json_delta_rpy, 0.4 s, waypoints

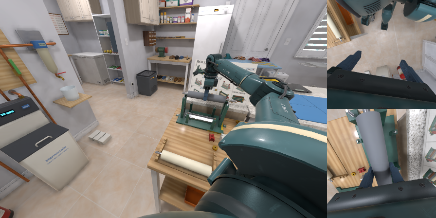R 405 -632 191, -1 0 -100, 50 -87 0, 43. L 261 124 418, 0 0 -100, 0 100 0, 110. Base. Head -39 34. Camera 99 -56 510, 64 -51 -57, -62 -78 0

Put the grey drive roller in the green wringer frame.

{"right": {"position": {"x": -1.2, "y": 1.1, "z": -58.9}, "rotation": {"roll": -0.2, "pitch": 0.0, "yaw": 0.0}, "grip": 0.32}, "left": {"position": {"x": -0.4, "y": 0.5, "z": 0.1}}}
